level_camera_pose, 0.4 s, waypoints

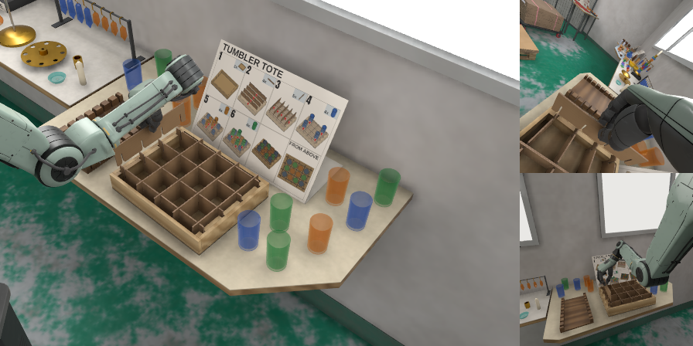R -253 998 1140, -1 100 7, -78 -6 63, 0, tips 20 46 148, 30 64 149, 8 63 150, -13 51 67. Base. Camera 1160, 3 72 70, 100 -3 0
R437750535499600507422494563000t500500500i500500500m500500500r500500500 B500500500

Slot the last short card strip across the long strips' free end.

R437758535499600508422494562000t501510496i499496498m499495497r500500501
